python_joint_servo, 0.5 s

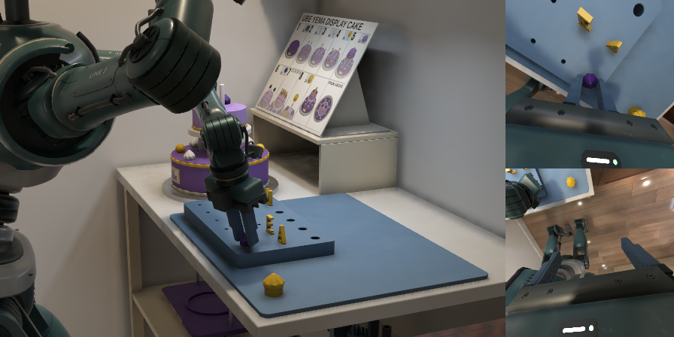R joints 128 69 -75 131 -43 115 -105, 231 -260 375, 0 0 -100, 0 -100 0, 110. L joints 87 -1 -105 95 72 -83 121, 398 -62 60, 24 11 -96, 39 -92 -1, 26. Torso joints 404. Base. Camera -88 -1372 557, 35 90 -26, 93 -36 -1
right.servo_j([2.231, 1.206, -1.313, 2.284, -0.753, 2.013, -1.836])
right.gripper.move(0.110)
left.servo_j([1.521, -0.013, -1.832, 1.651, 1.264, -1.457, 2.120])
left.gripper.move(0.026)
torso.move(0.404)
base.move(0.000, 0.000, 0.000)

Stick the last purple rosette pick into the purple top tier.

right.servo_j([2.219, 1.218, -1.318, 2.305, -0.765, 2.000, -1.839])
left.servo_j([1.602, 0.149, -1.761, 1.769, 1.335, -1.526, 2.128])
left.gripper.move(0.001)
torso.move(0.411)
